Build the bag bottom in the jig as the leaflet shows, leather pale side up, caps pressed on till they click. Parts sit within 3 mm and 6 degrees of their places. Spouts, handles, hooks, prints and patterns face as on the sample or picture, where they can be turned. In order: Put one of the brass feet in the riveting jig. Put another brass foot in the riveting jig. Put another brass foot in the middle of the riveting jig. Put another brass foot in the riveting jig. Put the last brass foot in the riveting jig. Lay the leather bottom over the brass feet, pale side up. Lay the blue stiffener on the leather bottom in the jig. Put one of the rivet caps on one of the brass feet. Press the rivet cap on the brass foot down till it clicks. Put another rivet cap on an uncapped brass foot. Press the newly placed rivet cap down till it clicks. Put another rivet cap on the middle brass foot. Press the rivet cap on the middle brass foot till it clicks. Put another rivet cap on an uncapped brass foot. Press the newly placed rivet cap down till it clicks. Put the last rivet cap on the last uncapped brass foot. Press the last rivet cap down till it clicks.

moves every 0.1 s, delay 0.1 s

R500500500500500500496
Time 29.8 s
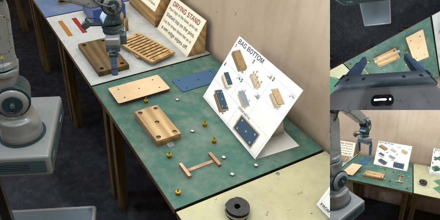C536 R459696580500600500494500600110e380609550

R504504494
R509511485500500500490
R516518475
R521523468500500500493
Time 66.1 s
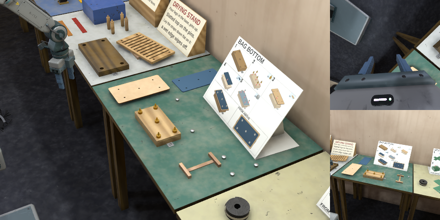C536 R406745625508600501538496592065e351624586

R544511491503501487500e517506500
R549511490504501485500e520507499
R553511488506501484500e523508498
R554511488508499484500e525509496
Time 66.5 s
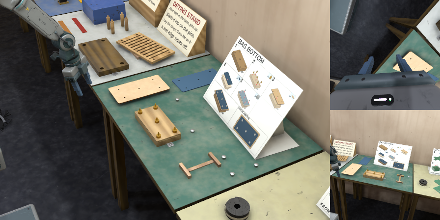C536 R424750621526596505538485591065e357627586

R553509490510498484500e528510493
R550508492512497484500
R545507494514495486500e531512488
R538506495516494487500
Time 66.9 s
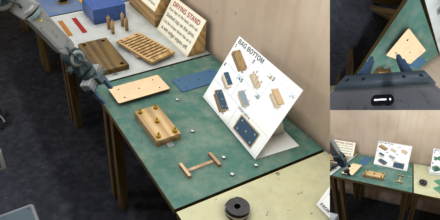C536 R446754617547586521529463588065e369631583

R530504498519493490500e532514482
R522502499521492492500e532514478
R513499499522491494500e531514475
R505496499523490497500e529514474
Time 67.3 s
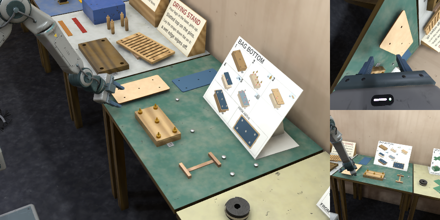C536 R458755616554566552511433573065e386639572

R498493499524490499500e526514473
R493490498524491501500e524514472
R489487495523491502500e521513472
R487485494522491502500
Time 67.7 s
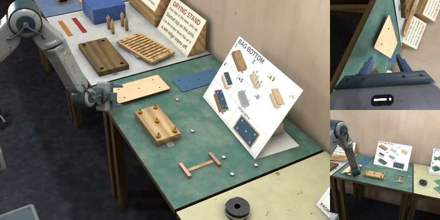C536 R456751614545543578503411546065e396644560

R486485493520492503500
R486485492517493503500
R487486492515494503500
R490489493512495503500
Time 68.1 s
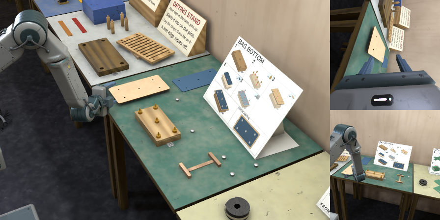C536 R450744611535521591503402522065e401648551

R493492495509497502500
R496494497505498501500
hold
hold
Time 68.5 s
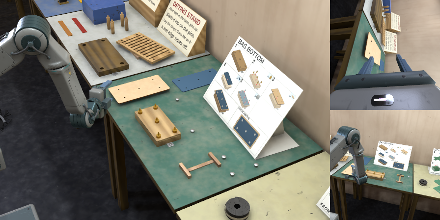C536 R448742609531514594505401513065e403649548

hold
R506511503
R511521506
R513523507
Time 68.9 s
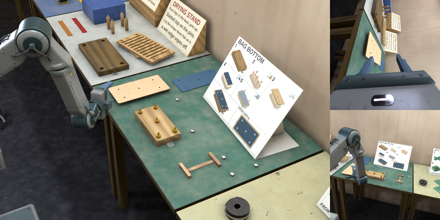C536 R449745610531514594505401513065e404651548

R511518505
R506511503
R503505501
R501501500
